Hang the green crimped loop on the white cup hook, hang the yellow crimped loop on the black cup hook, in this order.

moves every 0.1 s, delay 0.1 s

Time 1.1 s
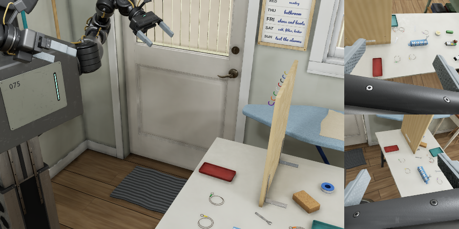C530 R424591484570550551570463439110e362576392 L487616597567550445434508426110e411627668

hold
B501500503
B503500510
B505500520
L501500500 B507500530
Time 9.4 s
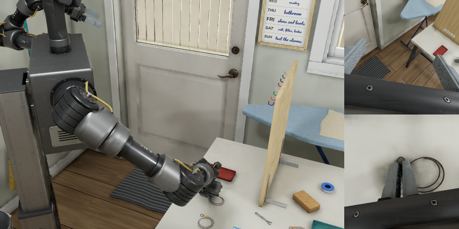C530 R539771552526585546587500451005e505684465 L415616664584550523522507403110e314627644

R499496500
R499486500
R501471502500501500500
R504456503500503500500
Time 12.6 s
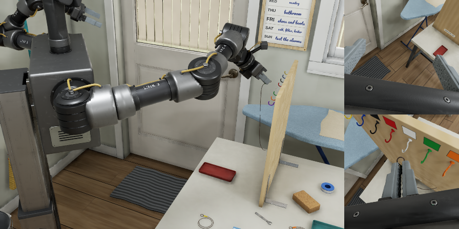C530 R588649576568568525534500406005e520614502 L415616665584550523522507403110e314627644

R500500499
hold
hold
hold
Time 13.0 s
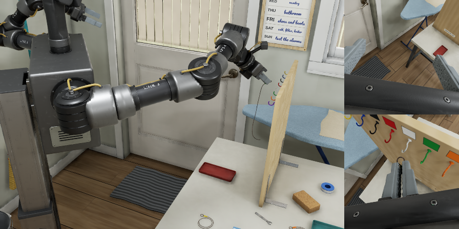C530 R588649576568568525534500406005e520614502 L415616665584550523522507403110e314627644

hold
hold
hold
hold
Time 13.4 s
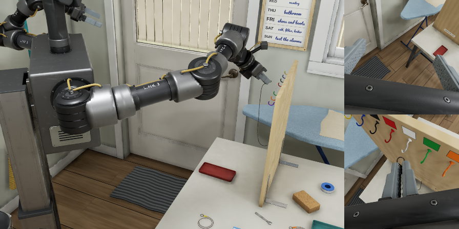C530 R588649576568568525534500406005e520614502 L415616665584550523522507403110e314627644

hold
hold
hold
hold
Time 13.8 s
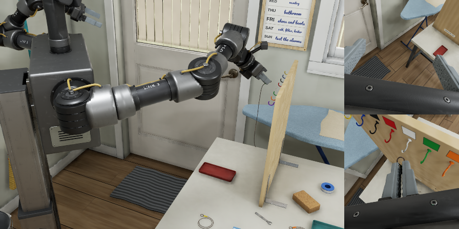C530 R588649576568568525534500406005e520614502 L415616665584550523522507403110e314627644

hold
hold
hold
hold
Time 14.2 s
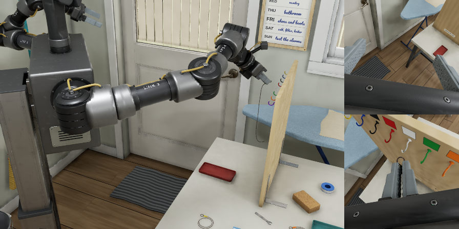C530 R588649576568568525534500406005e520614502 L415616665584550523522507403110e314627644

hold
hold
hold
hold
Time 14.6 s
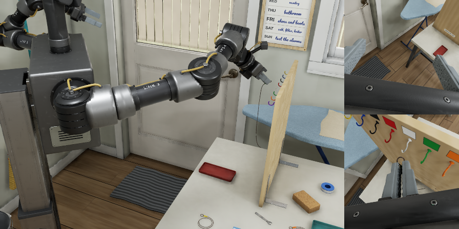C530 R588649576568568525534500406005e520614502 L415616665584550523522507403110e314627644

hold
hold
hold
hold
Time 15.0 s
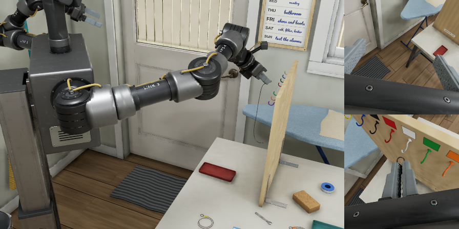C530 R588649576568568525534500406005e520614502 L415616665584550523522507403110e314627644

hold
hold
hold
R509505502
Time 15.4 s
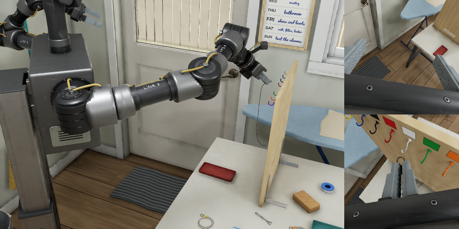C530 R588649576568568525534500406005e520614502 L415616665584550523522507403110e314627644

R518511505500501500500
R520514506
R516514505
R510513502501500497500
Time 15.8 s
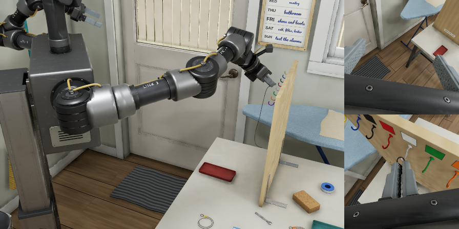C530 R594653578568569524533500406005e519615506 L415616665584550523522507403110e314627644

R504510500502500494500
R501508499503500491500
R500507499504500489500
R500507499505500487500
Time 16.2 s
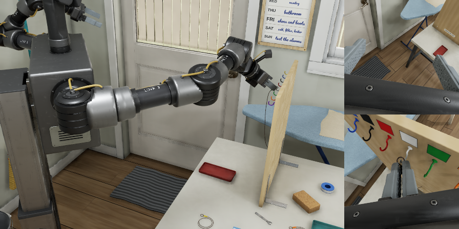C530 R596657578574562526533499406005e520619503 L415616665584550523522507403110e314627644

R501506499505500487500
R501505499504499489500
R501504499503499491500
hold
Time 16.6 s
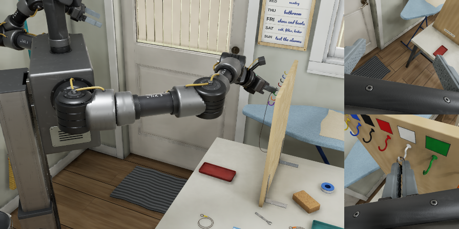C530 R596660578583547530534500406005e523626494 L415616665584550523522507403110e314627644

R500501499
hold
hold
hold
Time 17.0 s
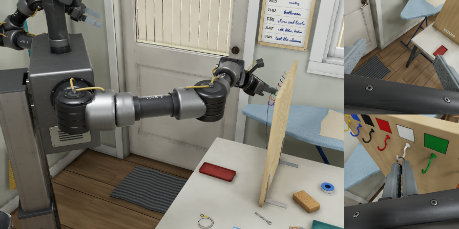C530 R596660577584545530534500406005e524627492 L415616665584550523522507403110e314627644

hold
hold
hold
hold
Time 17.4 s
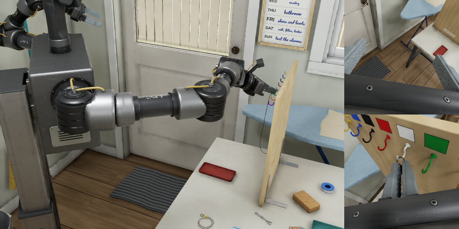C530 R596660577584545530534500406005e524627492 L415616665584550523522507403110e314627644

hold
hold
hold
hold
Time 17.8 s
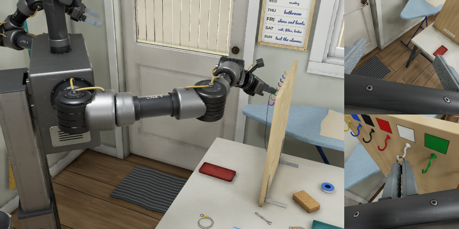C530 R596660577584545530534500406005e524627492 L415616665584550523522507403110e314627644

hold
hold
R500500500500500500535
hold
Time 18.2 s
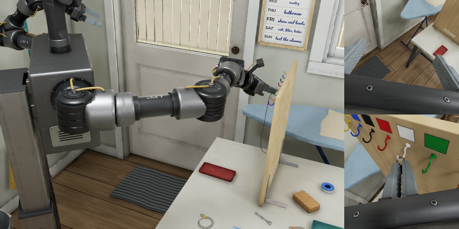C530 R596660577584545530534500406005e524627492 L415616665584550523522507403110e314627644

hold
hold
hold
hold
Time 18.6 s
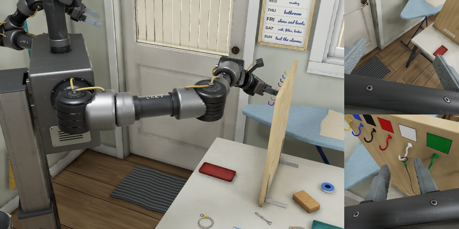C530 R596660578584545530534500406040e524627492 L415616665584550523522507403110e314627644

hold
R493496495
R484492493
R473493500500496500500
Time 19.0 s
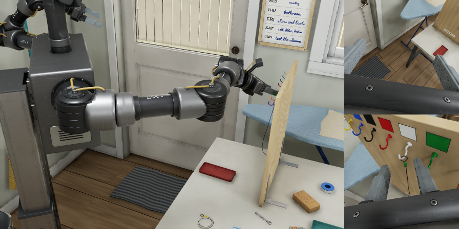C530 R594659577584545530534500406040e524627490 L416616665584550523522507403110e314627644

R466500513500490500500
R465511528500484500500
R469520538500481500500
R473526538499480500500
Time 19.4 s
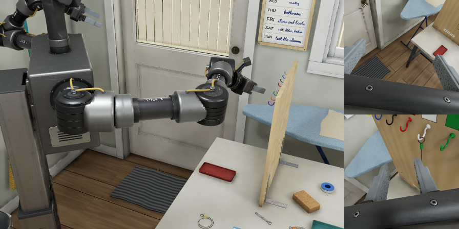C530 R582661584579544543548500412040e524628488 L415616664584550523522508403110e314627644

R474528532498479500500
R474529518496479500500
R476530505495479500500
R479531491493480500500
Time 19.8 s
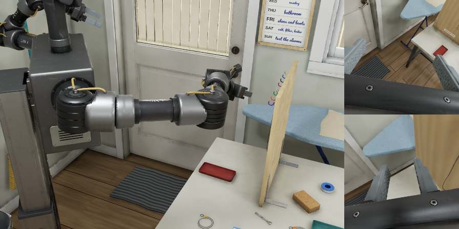C530 R570673594562547562573495431040e525633486 L415616665584550523522507403110e314627644

R482533482492481500500
R484534475490481500500
R485535472490481500500
R485534470490481499500
